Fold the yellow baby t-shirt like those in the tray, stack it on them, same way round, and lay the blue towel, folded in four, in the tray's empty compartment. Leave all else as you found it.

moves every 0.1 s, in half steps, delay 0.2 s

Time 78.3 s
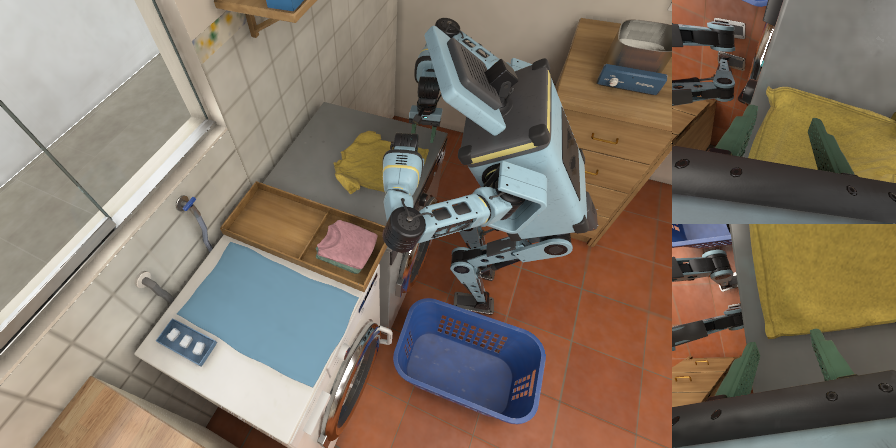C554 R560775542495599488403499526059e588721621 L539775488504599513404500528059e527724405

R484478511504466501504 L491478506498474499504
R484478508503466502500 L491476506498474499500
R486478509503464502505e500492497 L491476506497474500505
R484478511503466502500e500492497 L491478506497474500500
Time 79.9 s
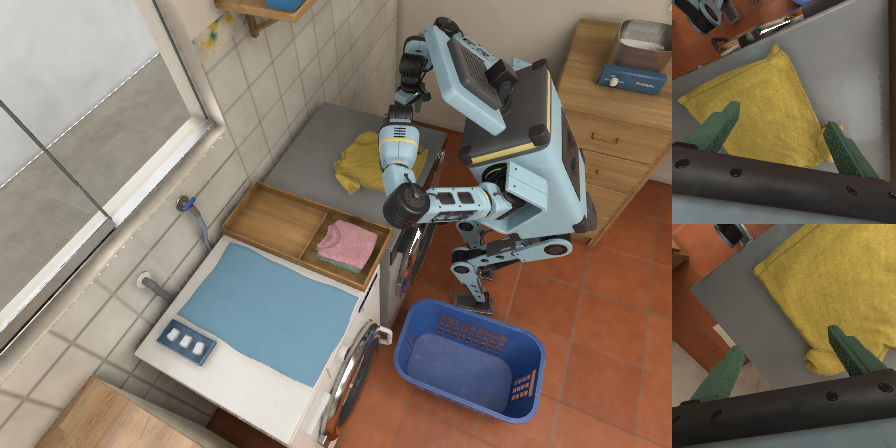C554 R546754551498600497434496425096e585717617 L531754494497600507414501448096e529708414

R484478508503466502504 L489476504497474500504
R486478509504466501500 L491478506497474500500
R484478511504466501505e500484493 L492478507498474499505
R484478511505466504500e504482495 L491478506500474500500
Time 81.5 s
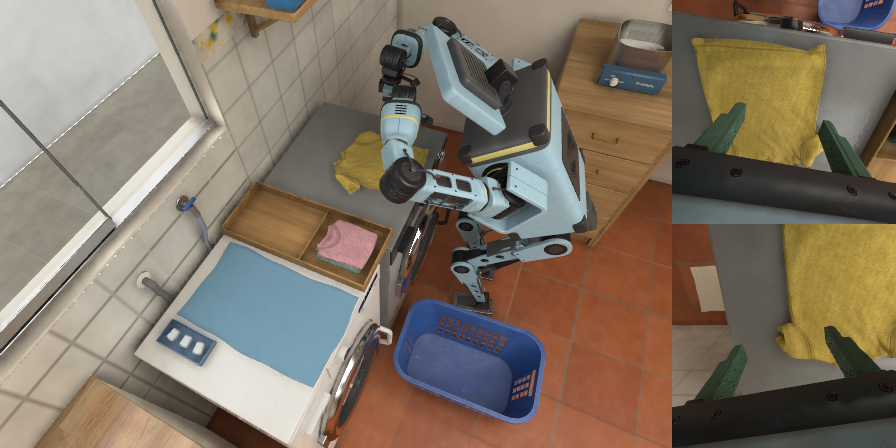C554 R531752559497600501474500403089e582715614 L536752508497600502446500416084e528702429

R459530517500506500493 L540532553501490498491
R461530515498506499500 L540530550500490497500e505498559
R462530516500506497493 L540530550500490497492e508496562
R462530516501506498500 L541530552500490497500
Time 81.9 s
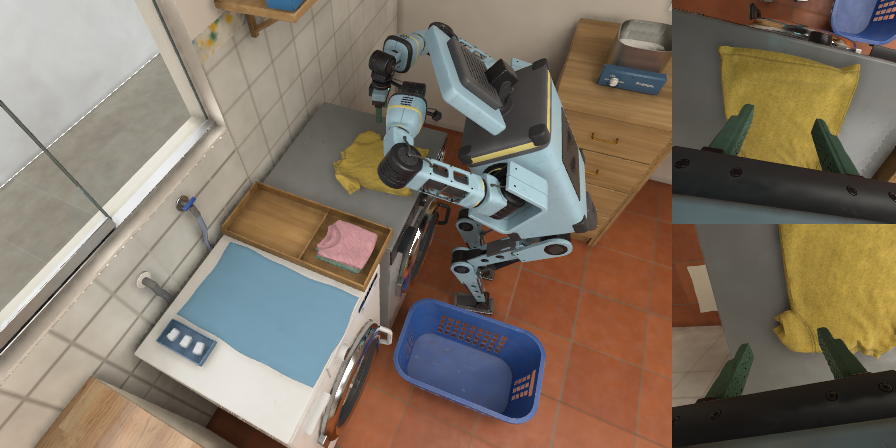C554 R521759563498600500470500405074e579720612 L546760521498600501454500411067e528702446

R461530515500506500493 L540530553501488498491
R461530518500504500500 L540530553501488498500
R464530518500504500500 L538530549498490499500
R474530511 L528532536
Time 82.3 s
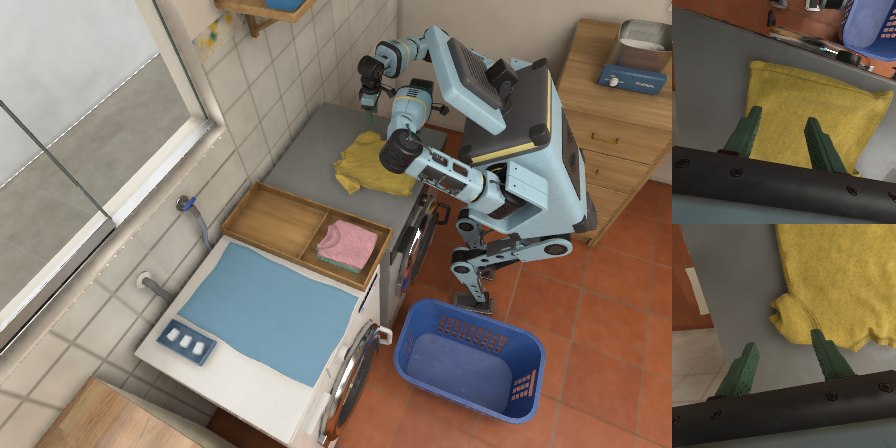C554 R513766567500600500466500406060e575724610 L555766532499600500462500408050e530704460

R486532505 L516534522501498498495
R492532501 L509534514503500500500
R493530500500500500496 L509532514e504508518
R494530501 L511534516
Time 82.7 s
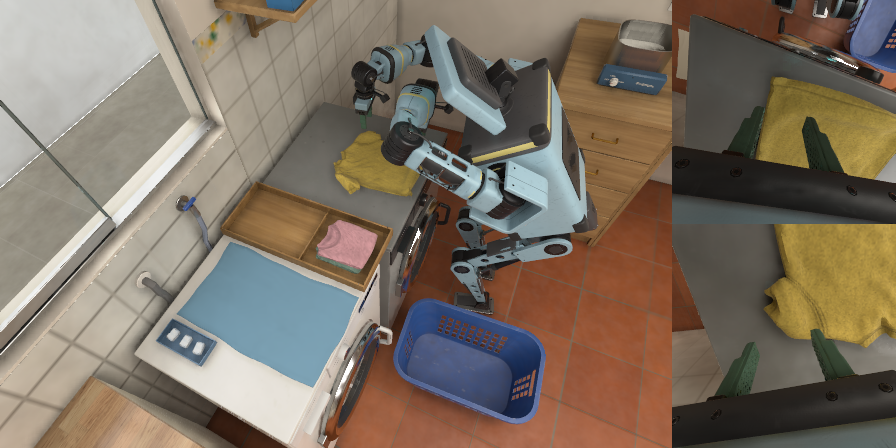C554 R509772569500600500465500406060e574727609 L559773538500600500465500406045e531706467

R495532504 L511534516500500500495
R493532502 L509534514
R493530502 L506530515
R497518500 L506518509
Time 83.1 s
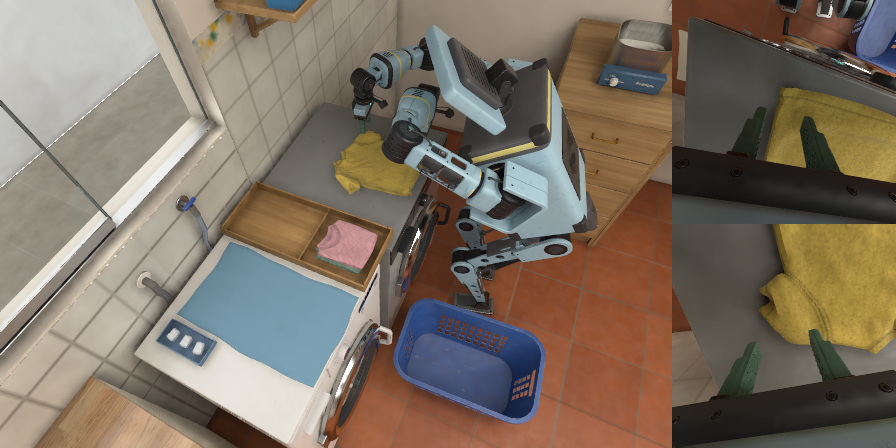C554 R508779569500600500465500406056e573730609 L561780541500600500464500407040e532709471

L503506502
hold
hold
R498512499500500500496 L498510499500500500497
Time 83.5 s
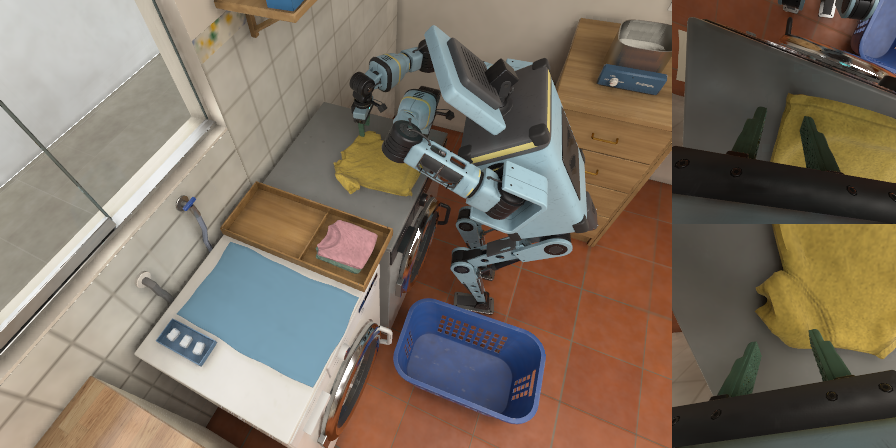C554 R507782569500600500465500406056e573732608 L562783543500600500464500407040e533711474

R498524499500500500494 L498518496500500500494
R498528499 L499522492498500499500
R500526497 L499520492
R500520497 L500516497
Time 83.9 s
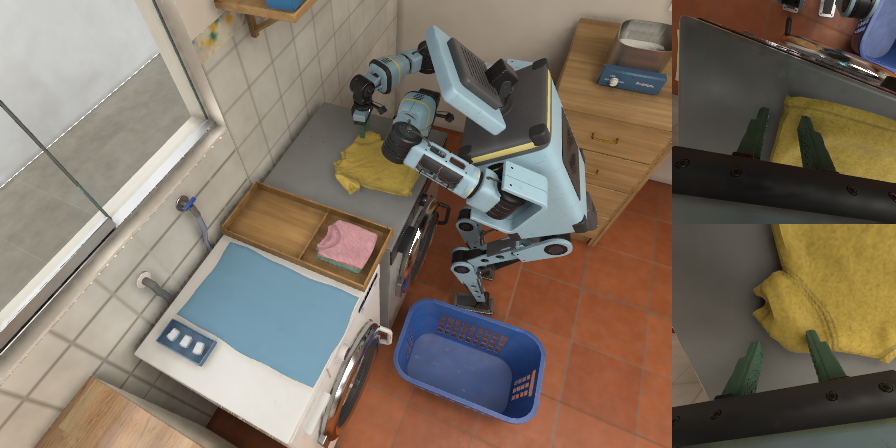C554 R507786569500600500465500406050e573733608 L562786542500600500464500407034e532712474

R498512499e498500499 L500512500
R500508500e500496500 L500508500e502498501
R500506500 L500506500
L500504500
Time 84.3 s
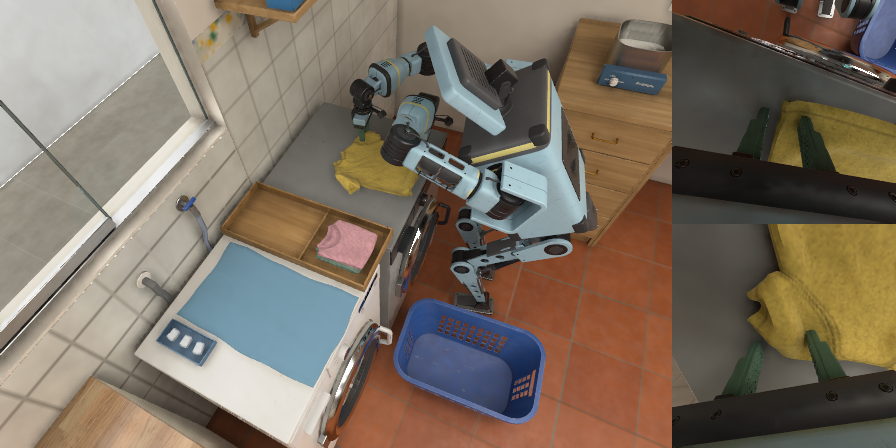C554 R507789569500600500465500406050e572735608 L562789541500600500464500407034e531715474

hold
hold
R500504500500500500490 L498504499500500500493
R500504497500502500480 L500504497500500500486
R499504494 L500502497
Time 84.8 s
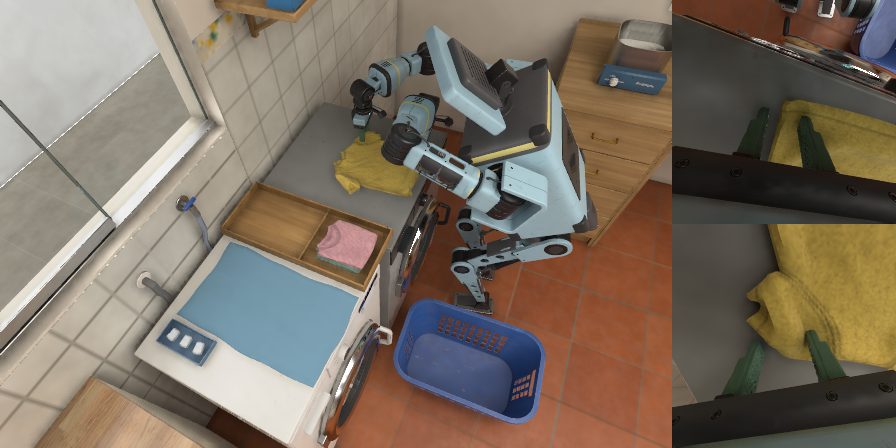C554 R507789569499600500465500406050e573735608 L562790541500600500464500407034e532714474

R498504496501500498486 L500502497500500500490
R500504497 L500504497500500500490
R500504497501500498490 L500504497501500498497
R500504497 L498502496
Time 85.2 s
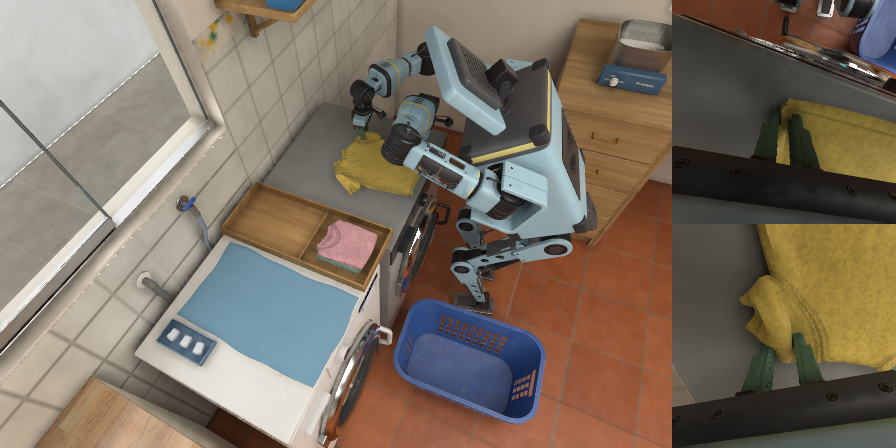C554 R506789568499600500464500407021e572735608 L562790541500600499464499407010e532714474

R500504497500500500495 L498504496500500500495
R498504496500500500495 L500504497
R498504496 L500504497
hold
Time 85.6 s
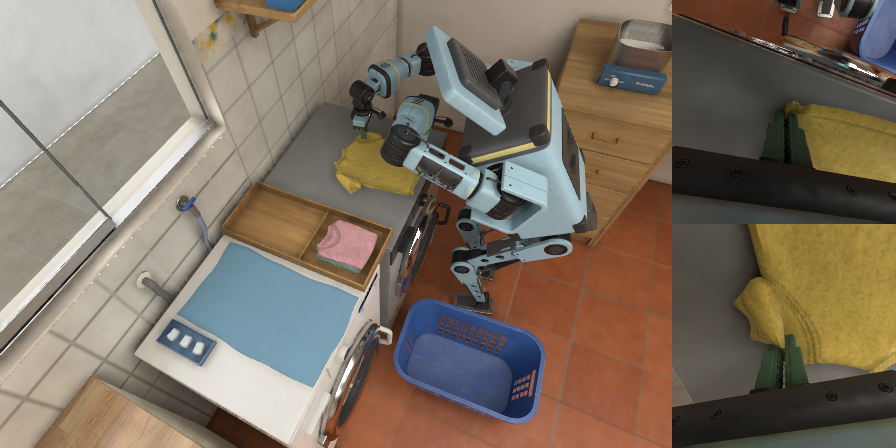C554 R506789567500600500464500407005e572735607 L561790540500600500464500407003e531714473

hold
hold
R498490499504500498500 L500492497504500498500
R498474496508500496500 L498480496508500496500
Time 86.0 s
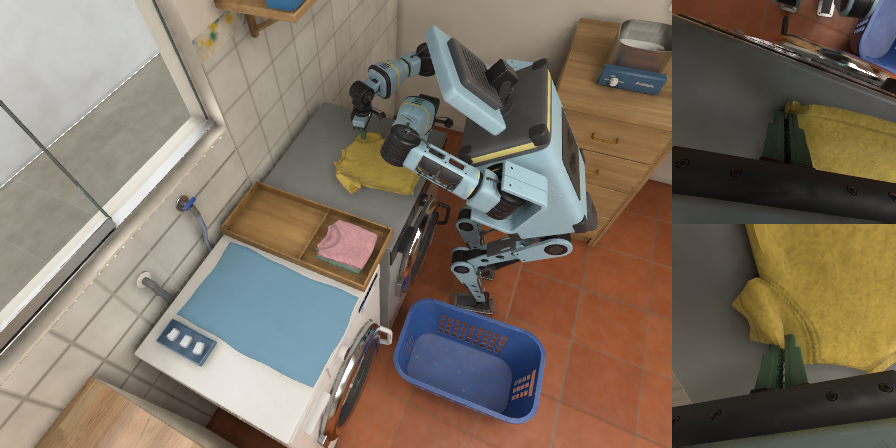C554 R506789566500600500464500407005e571735607 L561790540500600500464500407003e531714473

R496466492508500496500 L496476495511500496500
R497468490508500496500 L498476493511500496500
R494472488510500497500 L497478490511500496500
R494474485510500497500 L496482489511500496500
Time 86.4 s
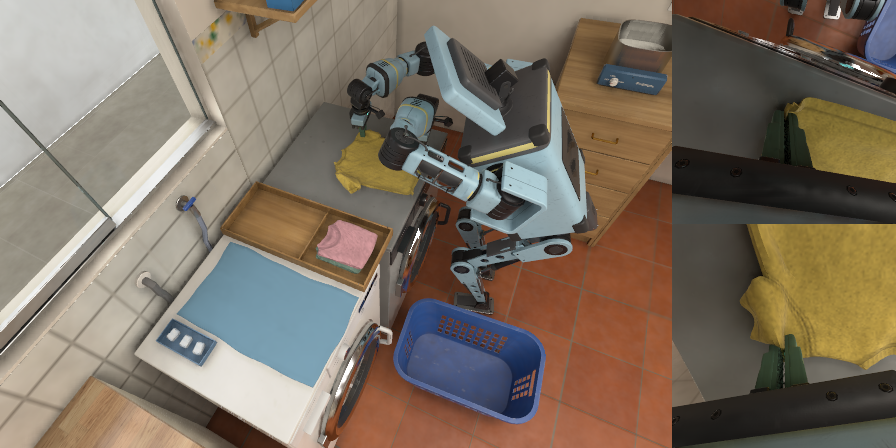C554 R505783565503600506465506407005e569731603 L561785539503600507464508407003e529713467

R493478480510500497500 L495484486511500496500
R491478478510500497500 L495484486511500496500
R491480478510500497500 L494486485511500496500
R491484476510500497500 L493488482511500496500
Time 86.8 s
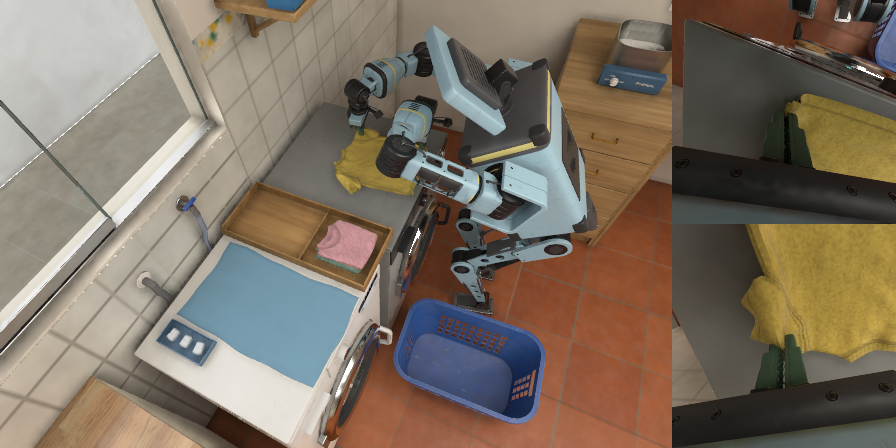C554 R504778561505599513465514407005e566728596 L560781536506599515465517408003e526712459

R489488474510500497500 L493490482511500496500
R489490472510500497500 L493492482511500496500e493500460
R489496472510500497500 L493498482511500496500
R491500473508500496500 L492500481511500496500
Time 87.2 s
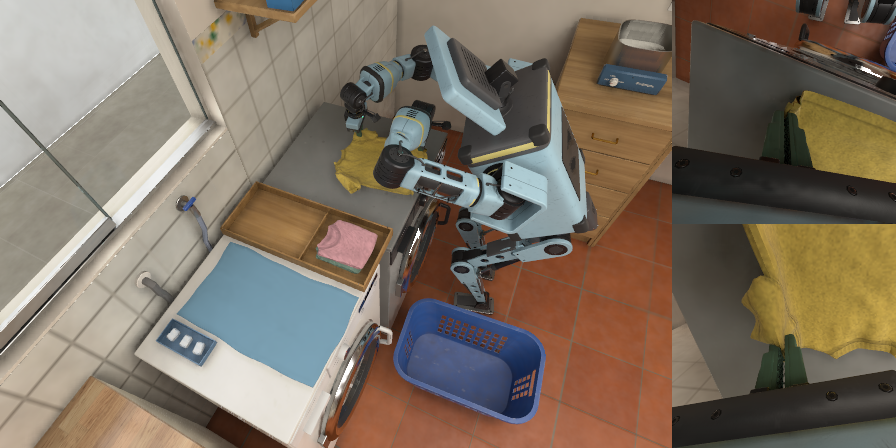C554 R502775555507598520465521409005e562726586 L558779532509597524465525410003e524713450

R489506474508500496500 L492504481511500496500
R489510474510500497500 L493506482511500496500
R491512476510500497500 L494508485511500496500
R493512477510500497500 L495510486511500496500
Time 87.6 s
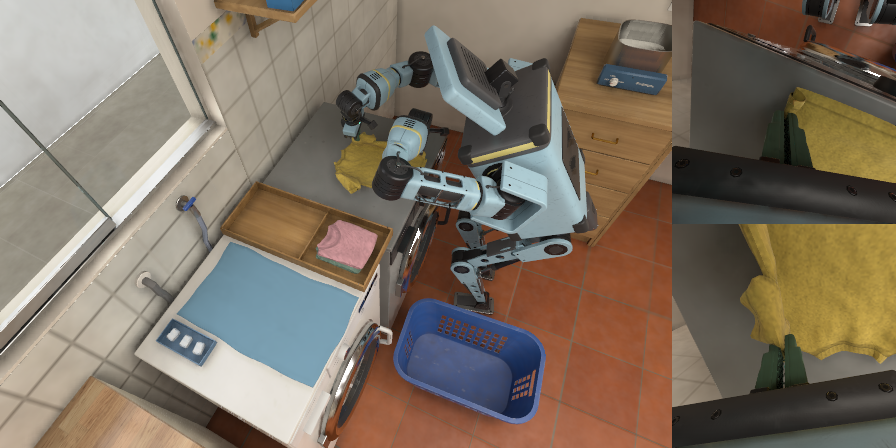C554 R500776550510596525466527410005e560726579 L557779529511595530466532412003e523715443

R493516480510500497500 L495512486511500496500
R493518482510500497500 L494512488511500496500
R494520485510500497500 L496514489511500496500
R496522489510500497500 L498514493511500496500
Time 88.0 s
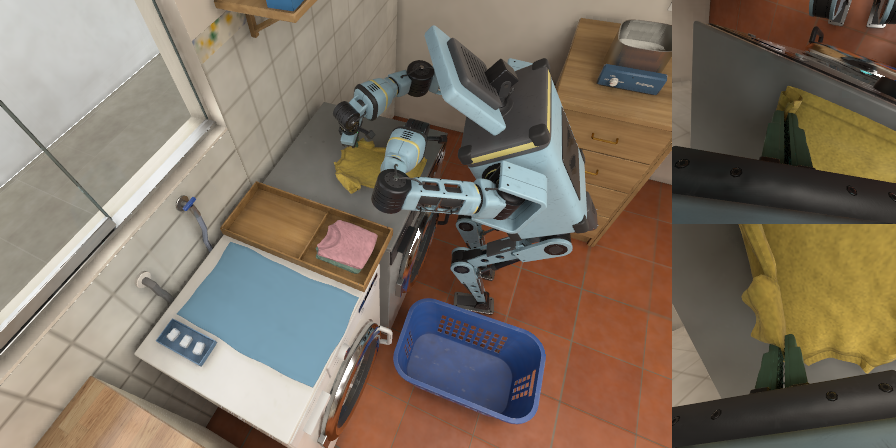C554 R498780545512594533466535413005e557728566 L556782525515591539467542415003e521721433

R498522493508500496500 L499516494511500496500
R498520496508500496500 L500516497511500496500
R498514499
L501502498
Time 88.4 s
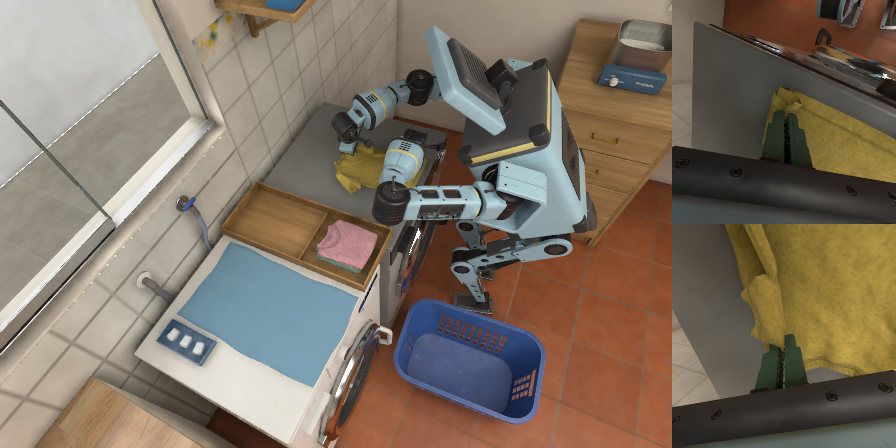C554 R497784543515591538467541415004e556731560 L555785524517588545469548418003e521725429

hold
hold
hold
hold
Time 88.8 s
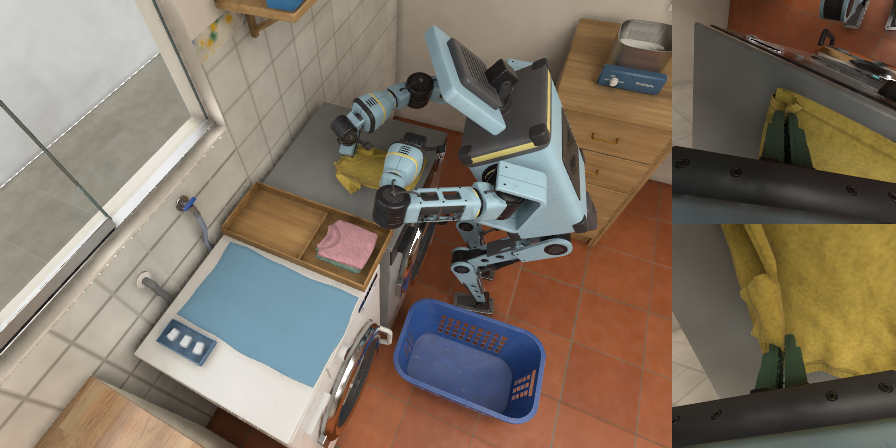C554 R497785543515591539468542415004e556733558 L555786524518587547469550419003e520726427

hold
R497500490492500504500 L499502502489500504500
R495502481482500507505 L499504502478500509510
R497502485481500505500 L500502500478500509506e505462546
R499502492484500505512 L500502497481500508507
R500502493485500506500 L498500493482500507500
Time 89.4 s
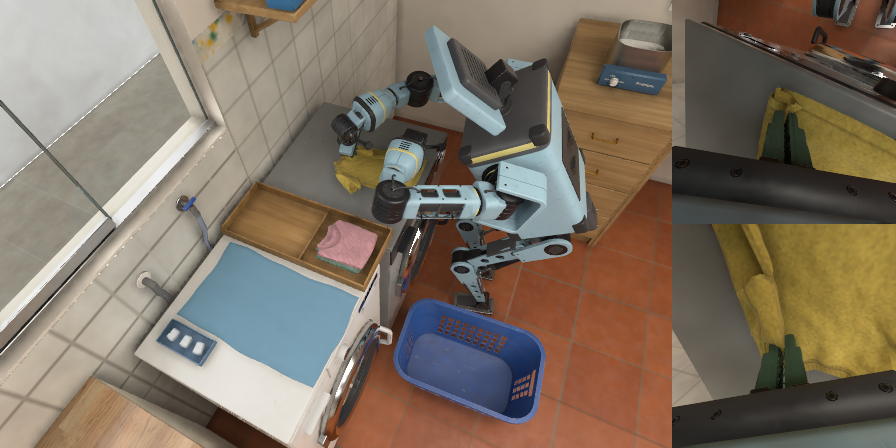C554 R496785541513593533467536413004e556732561 L555786524515591540468542415008e520724432

R500500493485500506508 L498498493482500507514
R500500493486500505500 L498498493482500507500
R499500492486500505500 L498500493484500505500
R497500488489500504500 L499500492488500503500
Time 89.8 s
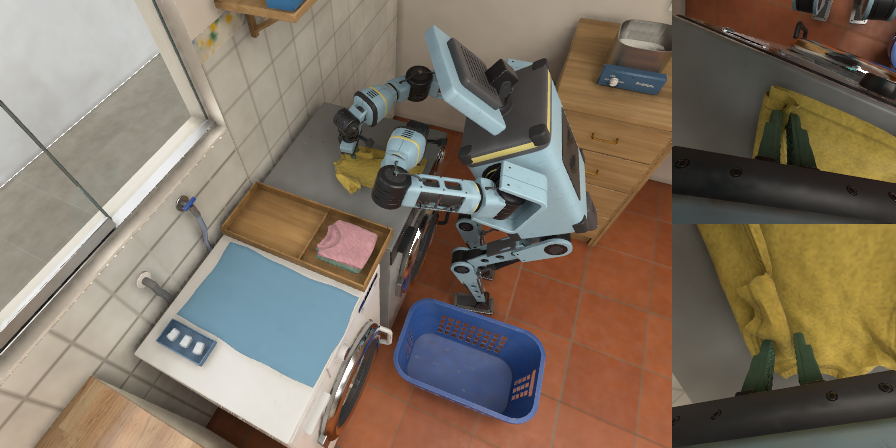C554 R496785539508597521465523409024e557732569 L555786523509596525465527410008e522717440

R495500484493500502500 L497500490493500502510
R496498479493500502500 L496500489495500504500
R496498479493500502503 L496500489495500504500
R496498479493500502500 L497500490494500501500
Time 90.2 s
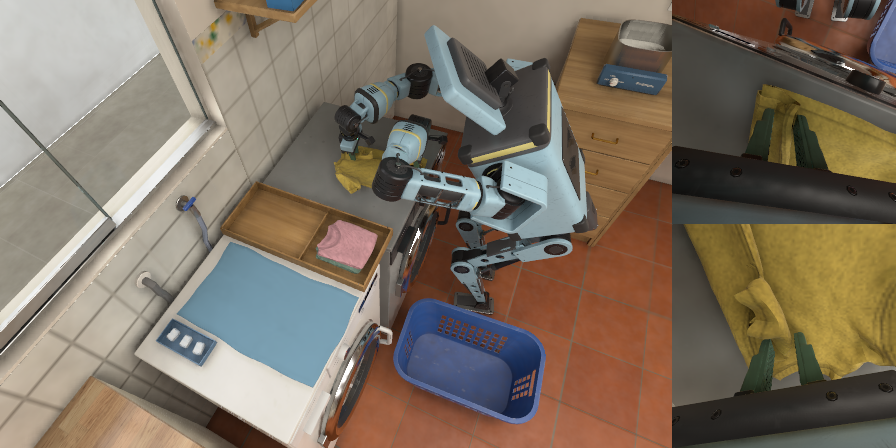C554 R495785537506599515464516408024e557732570 L554786521507598518465519408024e523715442

R496500479493500502500 L496500489494500501500
R495500481493500502500 L494500488496500502500
R495498481494500501500 L496500489496500502503
R496498479494500501500 L497500490493500502500
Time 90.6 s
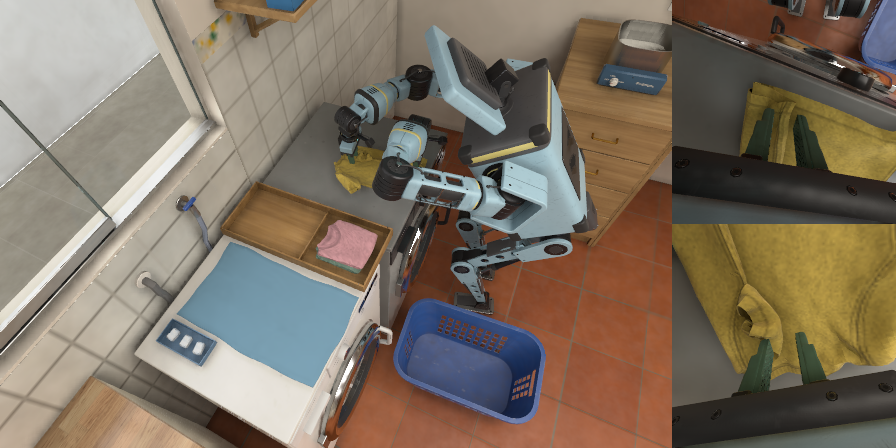C554 R494785531503600509464510407027e557732569 L553786519505599513465514408024e523714442

R497496480495500504505 L496496489493500502504
R501482488495500504500 L494484488493500502500
R506466495496500502504 L494470488493500502505
R510458497496500502500 L493462490492500504500
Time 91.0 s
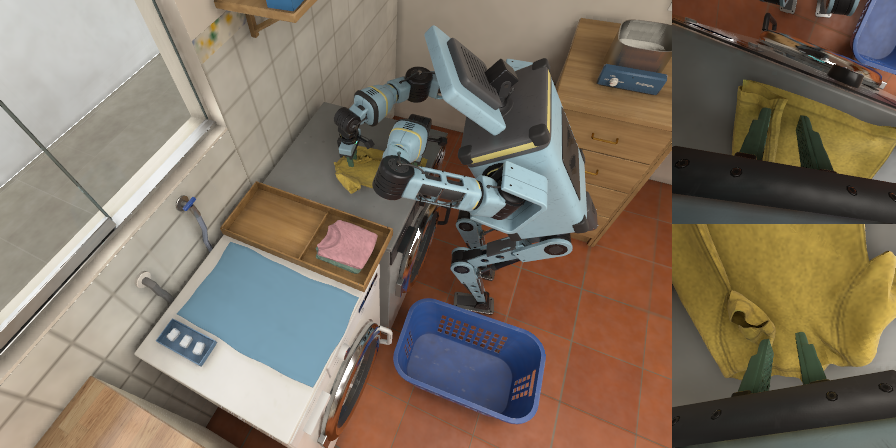C554 R494784527502600505464505407032e557732568 L552785516504600509465510407031e523712442

R511458496496500502504 L493462490490500503504
R511460499494500501500 L491462488490500503500e511472499
R510462497 L493466490492500504500e512470497
R506476499497500500500 L495478494
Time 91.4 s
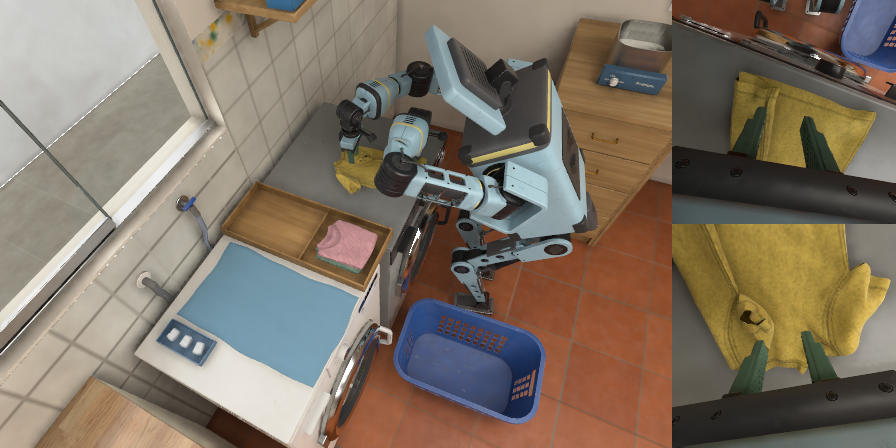C554 R495776527500600502464502407040e557728570 L551778514502600504464504407040e525709441

L500492497
R500500500
hold
hold
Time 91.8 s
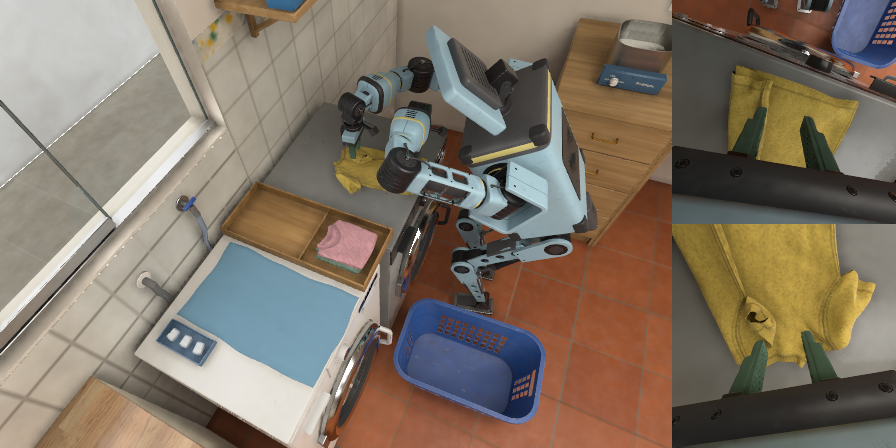C554 R497771526500600500464500407040e558726572 L550773512500600500464500407040e527705441

hold
R518500503 L476500479
R538500506 L453498456498500499503
R546500505 L444496447
R548500504 L443496449
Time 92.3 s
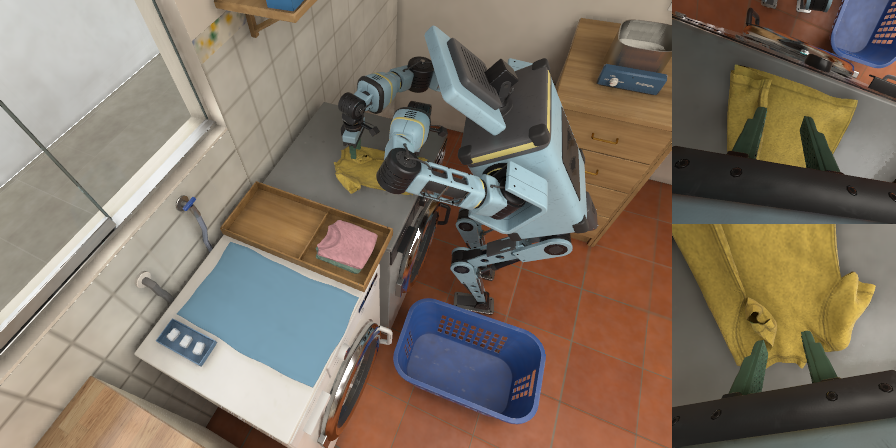C554 R499771527500600500464500407040e559726576 L547773509500600500464500407040e526706435

R548500506e512492540 L443496449
R547500508 L443498449
R545500507501500498500 L445498450
R546502505 L446496449500500500503e512510449
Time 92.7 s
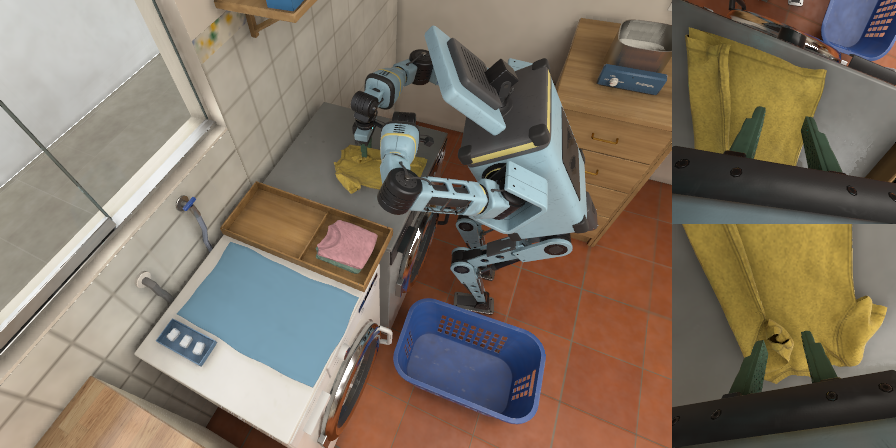C554 R508771528499600500464500407040e561725583 L536772499501600500464500407043e526709424

R545500507 L446494449
R547500508 L446496449
R546500505 L445498450
R544502501 L446498456499500502500
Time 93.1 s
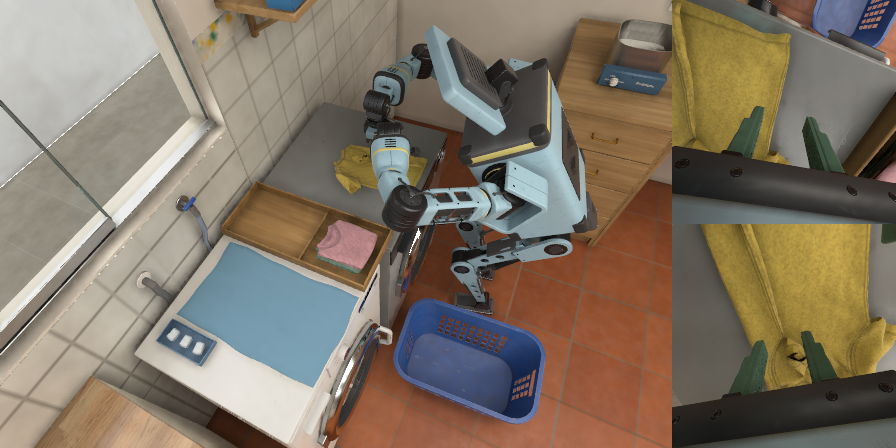C554 R518771529500600500464500407040e564725590 L524771488501600500464500407046e528712412

R538502476 L449498481
R530504450500498497497 L455500513e491498521
R526506437 L457504527e486494537
R524506435500500500500 L455504529
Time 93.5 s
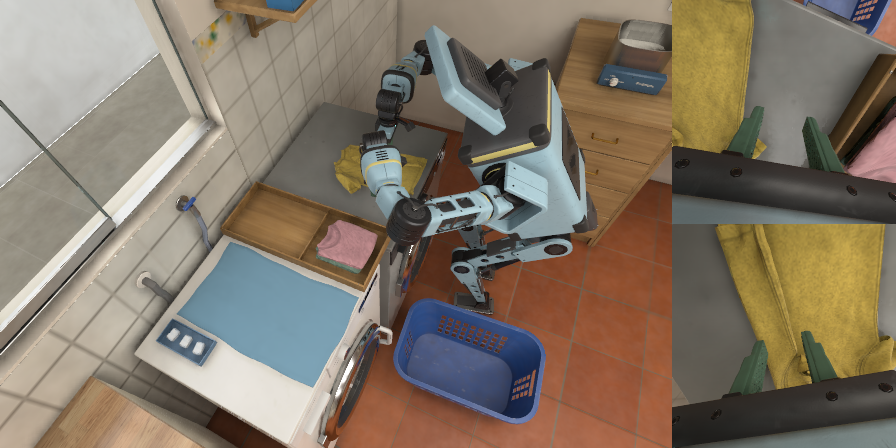C554 R529771526500600500464500407040e564725592 L511771481501600500464500407046e529715407

R525504434 L455502529
R527504435e486492452 L457502527
R526504437e488492450 L457504527
R526506437500500500497e489494449 L457504527
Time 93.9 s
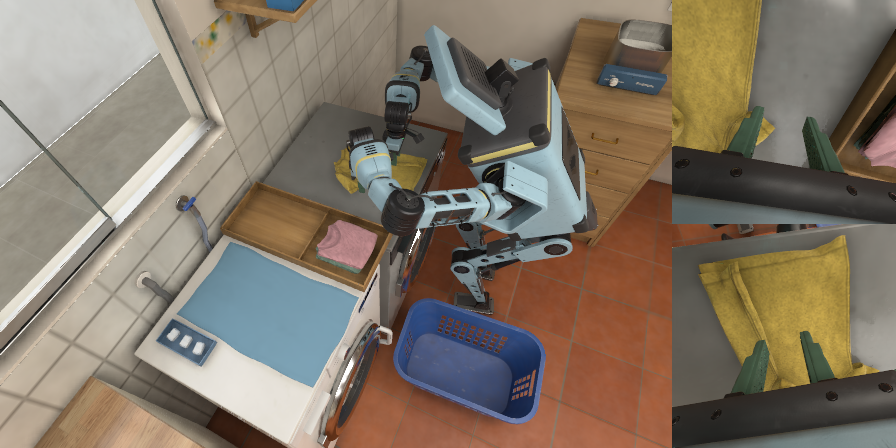C554 R533772513500600501465501406037e561724584 L502772486501600500464500407046e526715414

R524504435 L457502527
R523506440 L458504526
R515514454 L471512521
R506526469 L486522512
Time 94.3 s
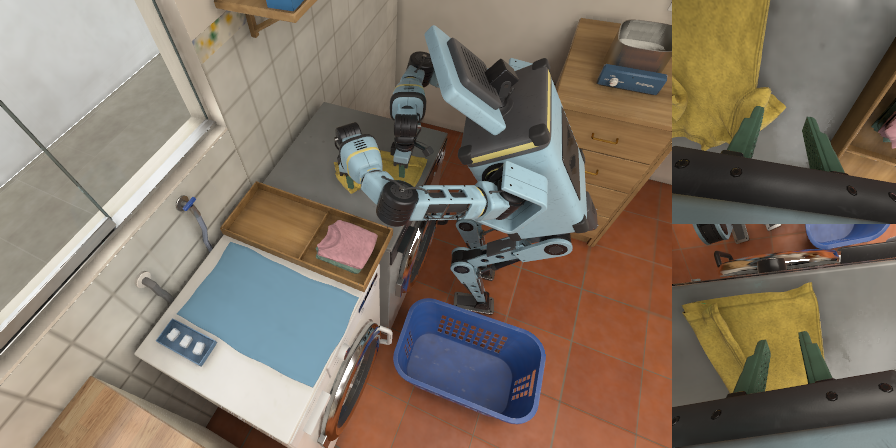C554 R539773499500600501465501406034e559723573 L493772492501600500464500407046e524716423

R500530477 L491524508
R499530479 L494526508
R499532479 L493526510
R500528480 L493524510e498506509
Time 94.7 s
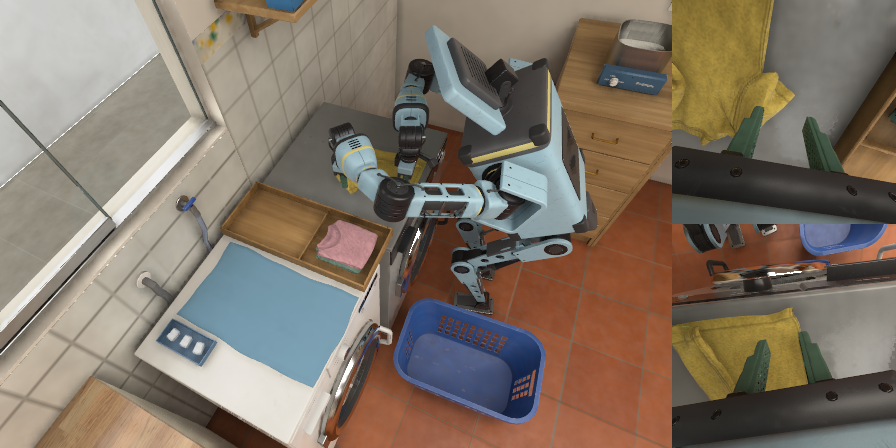C554 R541778491500600501465501406034e557725566 L488776495501600500464500407046e522719427

R500516487 L496514505
R501506496
hold
L500500500
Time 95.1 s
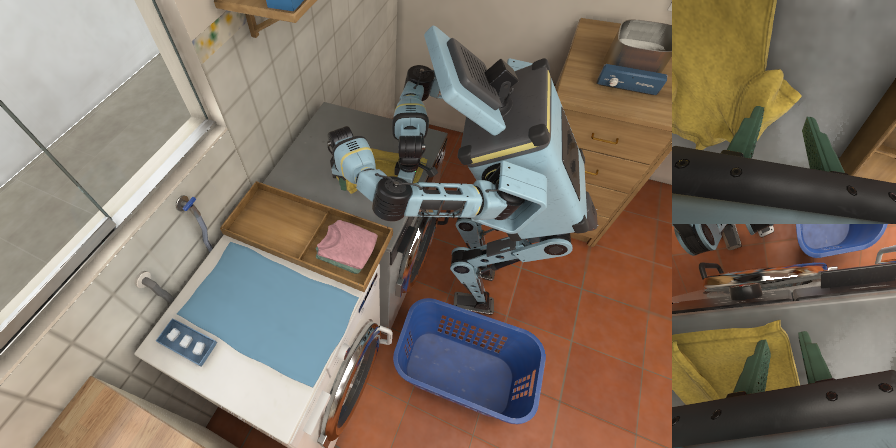C554 R540783487500600501465501406034e557728562 L487781497501600500464500407046e521720429

L498502499
R500506500 L500510497
R499512502 L501520498500500500497
R497516500 L501524498
R496516502499500502500 L502524497
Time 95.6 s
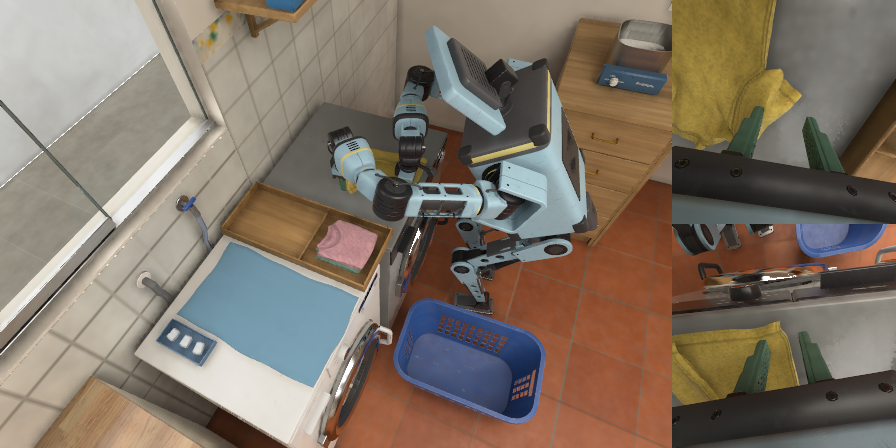C554 R541784487500600501465501406034e557729562 L487782497501600500464500407046e521722429

R497514500 L502524497
R499514502 L501522498502498501500
R500512500 L501516498
R500510500 L498510499
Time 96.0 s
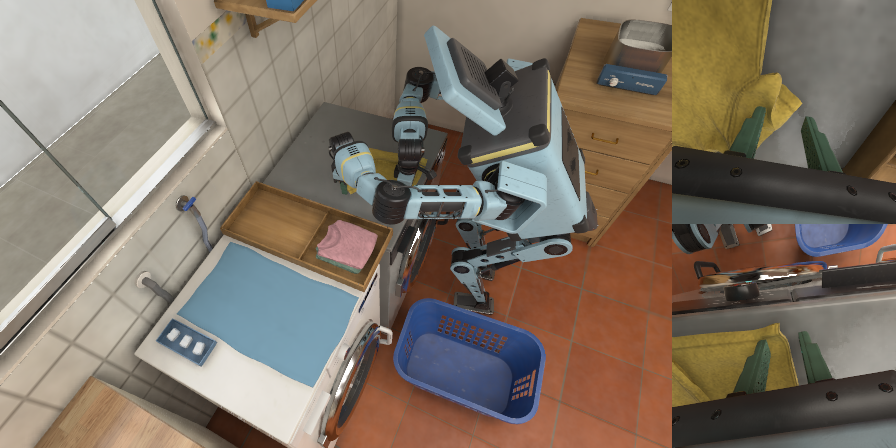C554 R540787487500600500465500406034e556730562 L488787496501600500464500407043e521723428

R500508500 L500508500
R500506500 L500508500
R500506500 L500508500
hold
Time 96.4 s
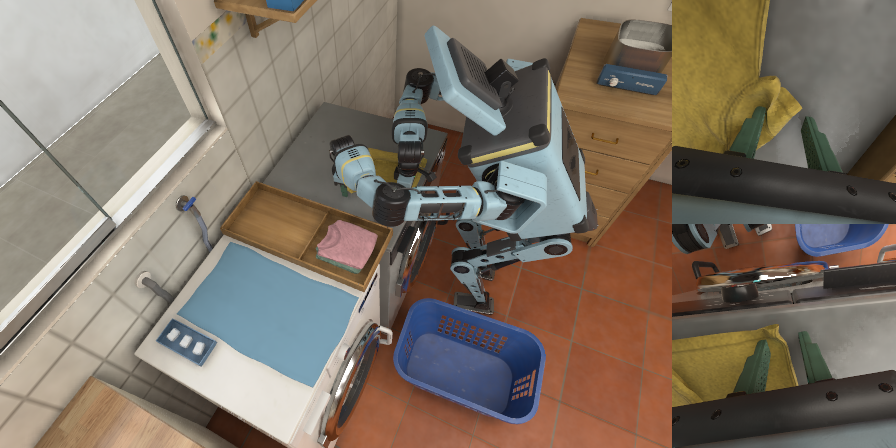C554 R540789487500600500465500406034e556731562 L488789496500600500465500406042e521725428

R500506500498500499500
hold
R500506500500500500493 L500506500497502500491
R499506502500500500500 L502506501
R500506503498500499493 L500508503498500499488
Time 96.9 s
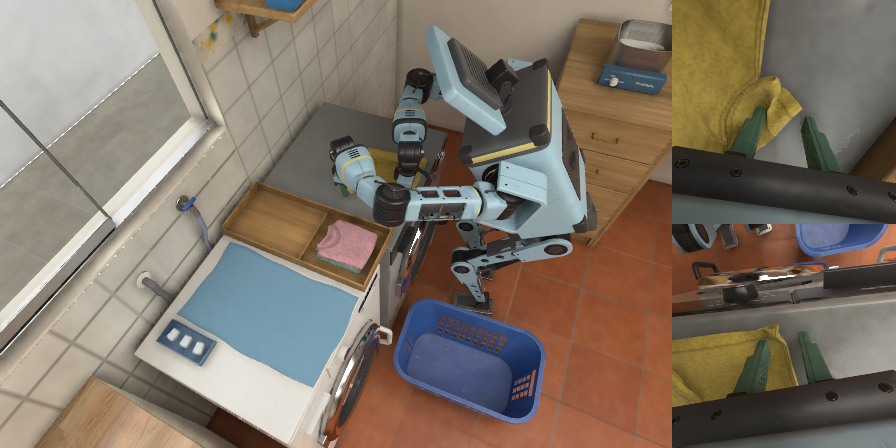C554 R540789487500600500465500406034e556731563 L488789496500600501465501406042e521725428

R500506503 L500508503
R500506503500500500493 L499506502499500502490
L500506503499500502490
R500506503500500500493 L502508501498500499492
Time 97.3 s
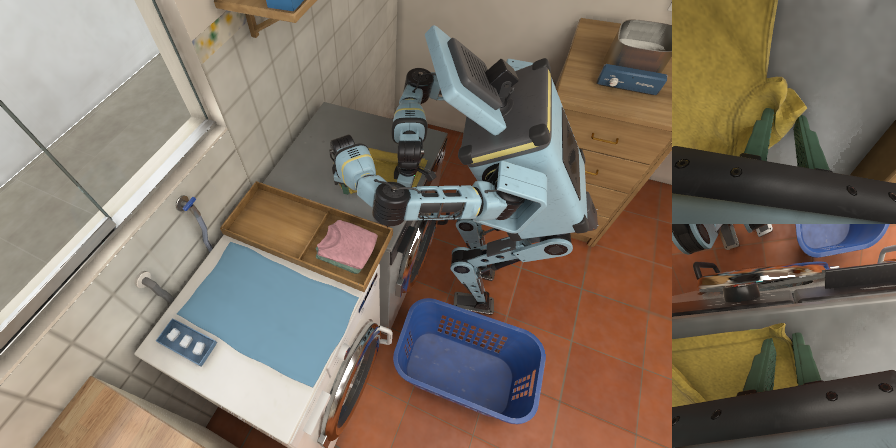C554 R540789488500600500465500406021e556732563 L488789497500600501465501406025e521725428

R499506504 L500508503498500499492
R499506504499500502495 L500508503
L500508503500500500495
R499506504
